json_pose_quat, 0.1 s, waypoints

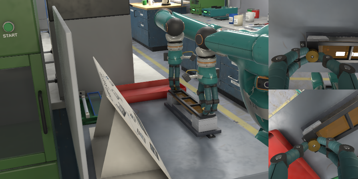R 336 -276 909, 1 0 -100, 76 65 1, 18, tips 0 -18 145, 12 17 146, -12 18 146. L 426 -20 907, 0 0 -100, -37 -93 -1, 18, tips 0 18 145, 12 -18 146, -12 -17 146. Base. Camera 1182 712 1334, -52 -79 -32, -83 56 -6
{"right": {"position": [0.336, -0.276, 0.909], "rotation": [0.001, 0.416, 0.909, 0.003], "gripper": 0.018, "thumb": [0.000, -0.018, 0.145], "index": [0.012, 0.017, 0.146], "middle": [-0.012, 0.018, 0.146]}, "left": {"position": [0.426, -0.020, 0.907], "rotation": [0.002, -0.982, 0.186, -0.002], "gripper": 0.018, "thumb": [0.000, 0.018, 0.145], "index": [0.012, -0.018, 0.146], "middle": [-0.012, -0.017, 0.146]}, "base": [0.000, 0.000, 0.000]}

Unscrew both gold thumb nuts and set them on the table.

{"right": {"position": [0.338, -0.276, 0.909], "rotation": [0.002, 0.165, 0.986, 0.003], "gripper": 0.004, "thumb": [0.000, -0.003, 0.139], "index": [0.012, 0.006, 0.143], "middle": [-0.012, 0.008, 0.142]}, "left": {"position": [0.427, -0.019, 0.907], "rotation": [0.004, -0.997, -0.072, -0.003], "gripper": 0.003, "thumb": [0.000, 0.002, 0.139], "index": [0.012, -0.008, 0.143], "middle": [-0.012, -0.007, 0.143]}}
